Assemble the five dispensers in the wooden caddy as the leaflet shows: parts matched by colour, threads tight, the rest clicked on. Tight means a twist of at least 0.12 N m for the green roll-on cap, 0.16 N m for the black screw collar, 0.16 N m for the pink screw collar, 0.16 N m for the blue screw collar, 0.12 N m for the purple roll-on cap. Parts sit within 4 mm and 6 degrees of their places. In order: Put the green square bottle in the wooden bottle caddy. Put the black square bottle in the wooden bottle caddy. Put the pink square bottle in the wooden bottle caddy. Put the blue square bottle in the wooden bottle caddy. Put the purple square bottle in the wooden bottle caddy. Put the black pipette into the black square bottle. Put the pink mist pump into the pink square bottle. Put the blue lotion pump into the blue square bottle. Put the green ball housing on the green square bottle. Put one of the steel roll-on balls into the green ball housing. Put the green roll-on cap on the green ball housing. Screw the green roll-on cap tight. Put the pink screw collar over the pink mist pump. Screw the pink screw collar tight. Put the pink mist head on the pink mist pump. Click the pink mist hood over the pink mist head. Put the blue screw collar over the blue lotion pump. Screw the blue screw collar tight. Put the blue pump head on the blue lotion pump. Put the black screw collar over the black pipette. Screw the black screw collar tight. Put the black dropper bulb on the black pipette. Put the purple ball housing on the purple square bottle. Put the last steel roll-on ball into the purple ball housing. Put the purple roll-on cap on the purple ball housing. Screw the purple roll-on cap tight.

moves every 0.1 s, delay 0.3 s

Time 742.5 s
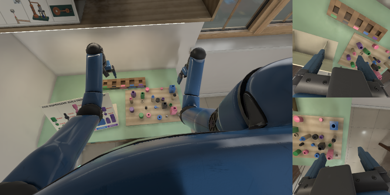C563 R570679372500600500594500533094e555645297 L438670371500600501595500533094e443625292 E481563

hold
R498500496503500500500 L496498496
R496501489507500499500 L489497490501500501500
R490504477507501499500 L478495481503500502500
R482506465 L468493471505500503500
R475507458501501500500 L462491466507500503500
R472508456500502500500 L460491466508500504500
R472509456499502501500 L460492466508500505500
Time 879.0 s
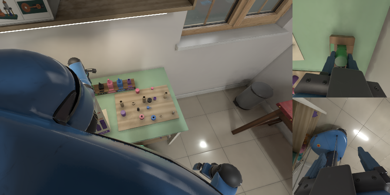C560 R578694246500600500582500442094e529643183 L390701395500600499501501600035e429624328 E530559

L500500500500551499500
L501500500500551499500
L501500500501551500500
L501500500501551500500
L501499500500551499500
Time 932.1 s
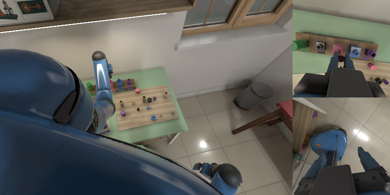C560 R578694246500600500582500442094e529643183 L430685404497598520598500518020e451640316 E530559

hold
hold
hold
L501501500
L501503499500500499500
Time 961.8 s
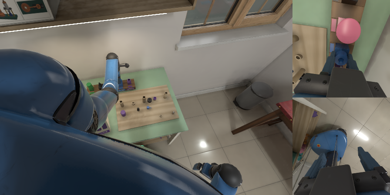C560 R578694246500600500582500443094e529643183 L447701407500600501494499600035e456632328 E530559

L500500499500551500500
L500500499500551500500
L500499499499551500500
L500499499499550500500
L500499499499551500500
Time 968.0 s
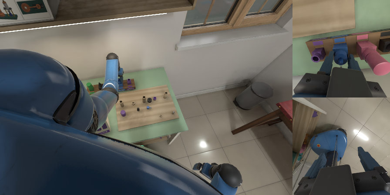C560 R578694246500600500582500442094e529643183 L447702407500600501401500511036e456632328 E530559

L500499500500500500493
L500499500500500500504
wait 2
L500500499500522500500
L500500499500544500500
L500500500500550500500
L500499500500550500500
L500499500500551499500
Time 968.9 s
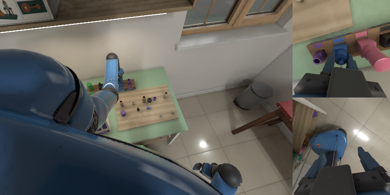C560 R578694246500600500582500442094e529643183 L447701407500600501406500533035e455632328 E530559

L500500499500551499500
L500500499500551500500
L500500499500551500500
L500500499499551500500
L500499499499551500500
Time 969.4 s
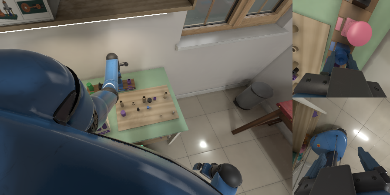C560 R578694246500600500582500443094e529643183 L447702407501600501474499597035e455632328 E530559

L500499499500551500500
L500500500500550499500
L500500500500550500500
L500499499500551500500
L500499499500551500500
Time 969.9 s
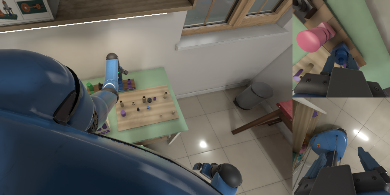C560 R578694246500600500582500442094e529643183 L447702407500600501566500575035e455632328 E530559

L500500500499551500500
L500500500499551500500
L500499500500551500500
L500499499500551499500
L500499499500551499500
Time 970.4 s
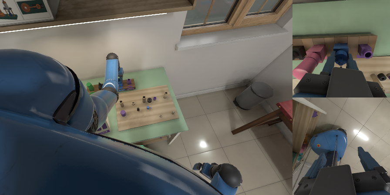C560 R578694246500600500582500443094e529643183 L447702407500600500599500488035e455632328 E530559

L500500499500551500500
L500500499500551500500
L500499500500551500500
L500499500500551500500
L500499500500551500500
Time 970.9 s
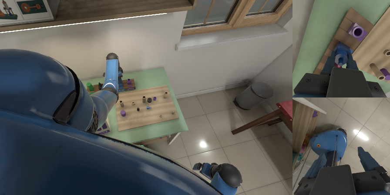C560 R578694246500600500582500442094e529643183 L447702407500600500545500411035e456632328 E530559

L500500499500551499500
L500500499500550499500
L500499499500551500500
L500499500500551500500
L500499500500546500514
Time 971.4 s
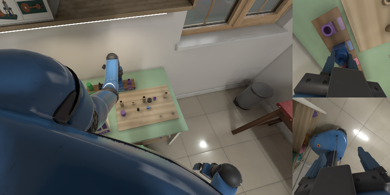C560 R578694246500600500582500443094e529643183 L447702407500600500452500413035e455632328 E530559

L500499499500529500509
L500500499500511500500
hold
hold
L500499500
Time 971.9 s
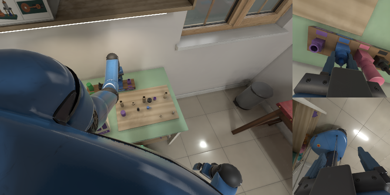C560 R578694246500600500582500442094e529643183 L447702407500600501405500469035e455632328 E530559

hold
hold
hold
hold
L500500500500478500500
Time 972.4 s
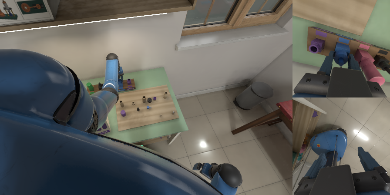C560 R578694246500600500582500442094e529643183 L447702407500600501405500469044e455632328 E530559

L500500500499456500500
L500499500499450500500
L500499500500450501500
L500500499500449501500
L500500499500449500500
L500500500500449500500
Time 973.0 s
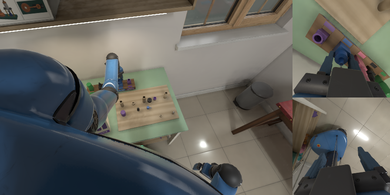C560 R578694246500600500582500443094e529643183 L447702407500600500433500426044e455632329 E530559

L500500500500449500500
L500499500500449501500
L500500500499449501500
L500500500500449500500
L500499500500449500500
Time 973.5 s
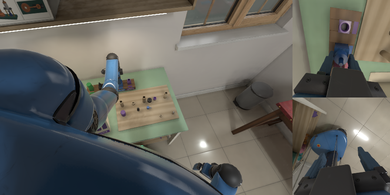C560 R578694246500600500582500443094e529643183 L447702407500600500524500403044e455632328 E530559

L500500499500449500500
L500500500500450500500
L500500500500450500500
L500499500500449500500
L500499500500449500500
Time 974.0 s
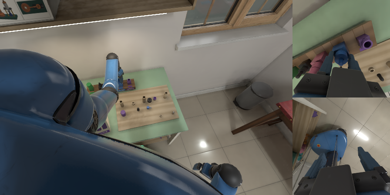C560 R578694246500600500582500443094e529643183 L447702407500600500597500475044e455632328 E530559

L500500500499449500500
L500500500499450500500
L500500500500450501500
L500500500500449501500
L500499500500453500486
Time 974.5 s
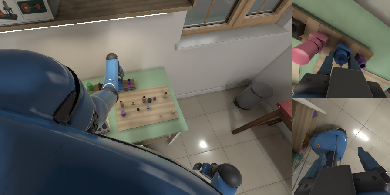C560 R578694246500600500582500442094e529643183 L447702407500600500581500559044e455632329 E530559

L500499500500471500500
L500500499500490500500
hold
L500500500500500500500
hold
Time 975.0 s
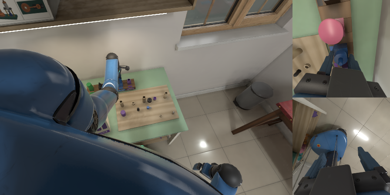C560 R578694246500600500582500443094e529643183 L447702407500600500510500599036e455632329 E530559

L500500500500500500492
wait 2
L500500500500522500500
L500500500500543500500
L500500500500550500500
L500500500500551499500
L500500500500551499500
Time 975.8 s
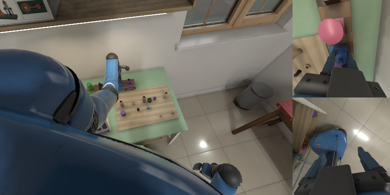C560 R578694246500600500582500442094e529643183 L447702407500600500532500595035e455632329 E530559

L500500499500551499500
L500500499500551500500
L500500499500550500500
L500500499500551500500
L500500499500551500500
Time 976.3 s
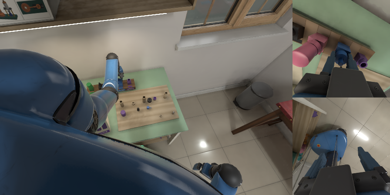C560 R578694246500600500582500443094e529643183 L447702407500600500593500536035e455632329 E530559

L500500500500551500500
L500500499500552500500
L500500500500552499500
L500500500500549499490
L500500500500531500495
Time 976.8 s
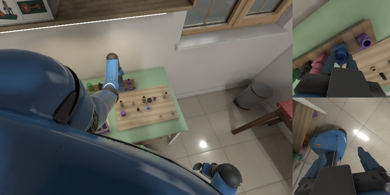C560 R578694246500600500582500443094e529643183 L447702407500600500583500444035e455632328 E530559

L500500500500512500491
L501500500500503500490
L501500500500501500490
hold
hold
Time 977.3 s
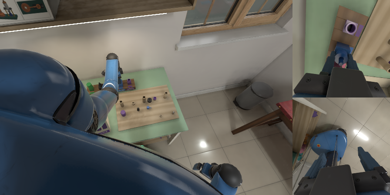C560 R578694246500600500582500442094e529643183 L447702407500600500532500405036e455632328 E530559

hold
L500500500500501500514
L500500500500501500511
hold
hold
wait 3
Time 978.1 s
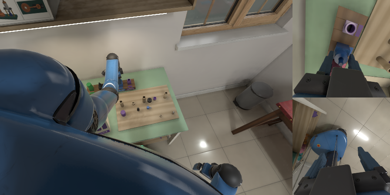C560 R578694246500600500582500443094e529643183 L447702407499600500531500405049e456632328 E530559

hold
L500490500
L501479499500499500500
L503472497500494500500
L508469494499488500500
L517477485499481500500
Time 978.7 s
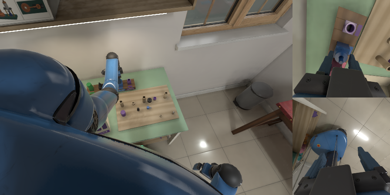C560 R578694246500600500582500442094e529643183 L447697407499600500532500405046e456633327 E530559

L526489477500474500487
L531499474500470500500
L531505473500468500500
L529507474499467499500
L528507476500467499500
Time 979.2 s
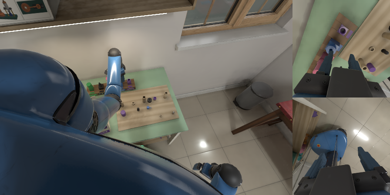C560 R578694246500600500582500442094e529643183 L456688399500600501561501421046e459637321 E530559

L527507476500467500500
L526506476499466500500
L526505478500466500500
L526506478500467500500
L526507477500467499500
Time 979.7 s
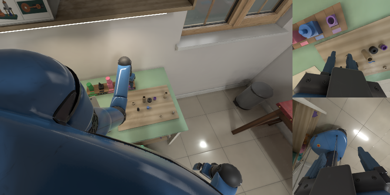C560 R578694246500600500582500443094e529643183 L472691385500600501596500473033e465645308 E530559

L526506478500467499500
L526506477500467500500
L527506476500467500500
L528508476500467500500
L528512476500467500500
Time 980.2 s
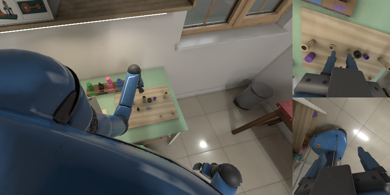C560 R578694246500600500582500442094e529643183 L488695372500600501591500542033e468650295 E530559

L527518476500467499500
L525524478500469499500
L517526484499475500500
L509524491499482500500
L504516497500489499500
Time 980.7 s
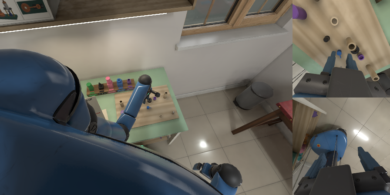C560 R578694246500600500582500443094e529643183 L502702360500600501554499584033e469651288 E530559

L501509499500495499500
hold
hold
L500500500
hold
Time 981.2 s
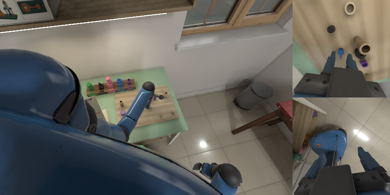C560 R578694246500600500582500443094e529643183 L506711356500600500532500595033e469652285 E530559

L500501500500499500500
L500505500500494500500
L500510499500490500500
L500514499500491500500
L500516499500494500500
L500512500501497500500
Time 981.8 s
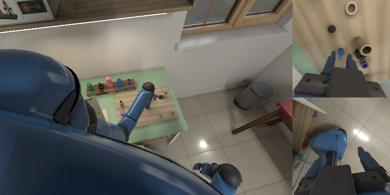C560 R578694246500600500582500442094e529643183 L506712356500600500528500596033e469652285 E530559

L500508500
L500505500
L500503500500500500500
hold
hold
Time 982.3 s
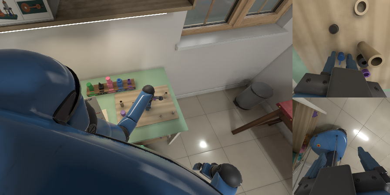C560 R578694246500600500582500443094e529643183 L506719356500600501518499598033e469652285 E530559

L500500500500500500481
hold
hold
hold
hold
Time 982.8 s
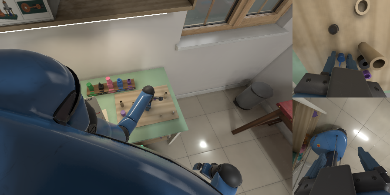C560 R578694246500600500582500442094e529643183 L506720356500600501518500598031e469652285 E530559

hold
L499490500500501500500
L496480501500504500490
L486472503500509500500
L475467506500513500500
L465470511499516500500
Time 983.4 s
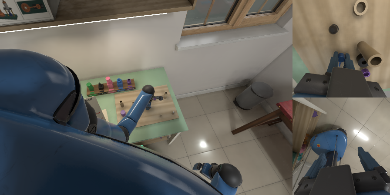C560 R578694246500600500582500443094e529643183 L505717356500600501520499598020e469652285 E530559

L459477517499519501500
L458483524500521501500
L459487529500523500500
L462488533500523500500
L464488536500523501500
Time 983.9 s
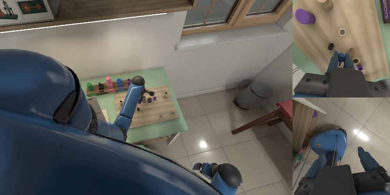C560 R578694246500600500582500443094e529643183 L488702362500600501547499588020e466652285 E530559

L466488539500524501500
L468488541500523500500
L469488541500522500500
L469488540501521500500
L470488538501519500500
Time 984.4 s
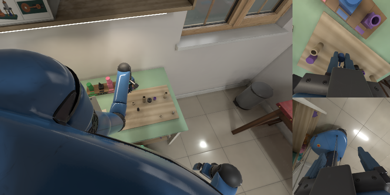C560 R578694246500600500582500442094e529643183 L466695384500600500583500555020e463646305 E530559

L471489534500516500500
L475493527500512501500
L481497520501508501500
L489499512501505500500
L494501505
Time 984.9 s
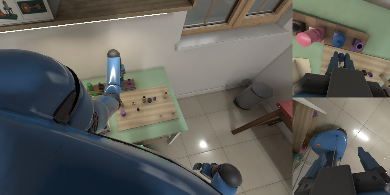C560 R578694246500600500582500442094e529643183 L450690404500600499597500525020e457635325 E530559

hold
L500500500
hold
hold
L501501500
L501503501
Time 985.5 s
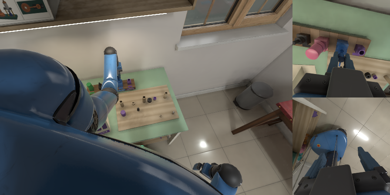C560 R578694246500600500582500443094e529643183 L447690407500600500598500521020e455633328 E530559

L501505501500501500500
L500505500
L500505499
L500505500
L500506500
L500507500
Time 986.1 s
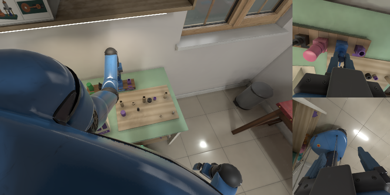C560 R578694246500600500582500443094e529643183 L447692407500600500598500520020e456632328 E530559

L500509500
L500509500
hold
hold
hold
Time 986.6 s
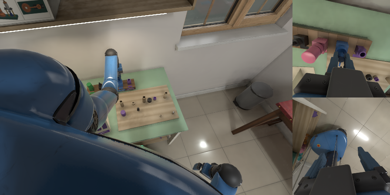C560 R578694246500600500582500443094e529643184 L447694408500600500598500520020e455632329 E530559

L500502500
L500500500500500500514
L500500500500500500511
hold
hold
hold
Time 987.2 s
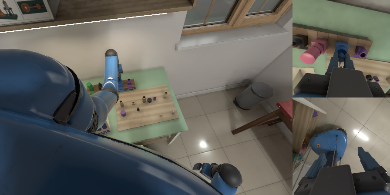C560 R578694246500600500582500443094e529643183 L447695407500600500598500520020e456632328 E530559

hold
hold
hold
hold
hold
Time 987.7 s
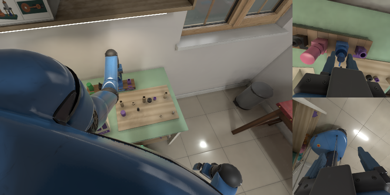C560 R578694246500600500582500443094e529643183 L447695407500600500598500520031e456632328 E530559

L501489499500499500500
L503480498500497500517
L511477494500495500500
L520478489500492500500
L532486482499487500500
L542496476499483500500
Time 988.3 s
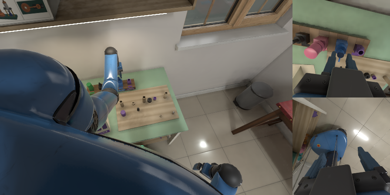C560 R578694246500600500582500442094e529643183 L448689407500600500597500523032e456633327 E530559

L547502473500481500500
L547504473500480500500
L546505474499480500500
L546505474499479500500
L546508474500478500500
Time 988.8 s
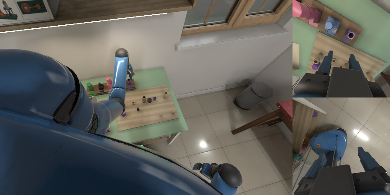C560 R578694246500600500582500443094e529643183 L469685395500600501587500550048e463640318 E530559

L545512474500478500500
L543518475500479499500
L540523478500480499500
L533531481499482500500
L525536485500485500500
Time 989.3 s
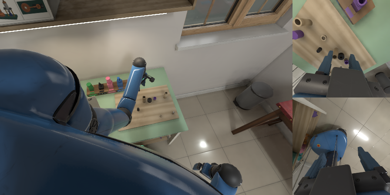C560 R578694246500600500582500443094e529643183 L497691379500600501556500583048e473646304 E530559

L515535491500489499500
L507528496500492499500
L502517499
L501509500500498500500
hold
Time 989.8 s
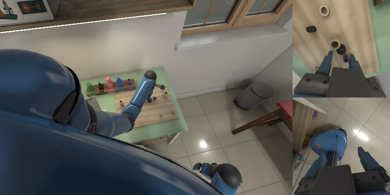C560 R578694246500600500582500443094e529643183 L509707372500600500534500594048e475647300 E530559

L500500500
hold
hold
L499505500
L499512500
L499516500501500499500
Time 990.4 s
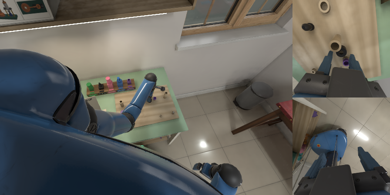C560 R578694246500600500582500442094e529643183 L509711372500600500531500595048e476647300 E530559

L500516500
L500512499500500500500
L500508500
L500505500
L500503500
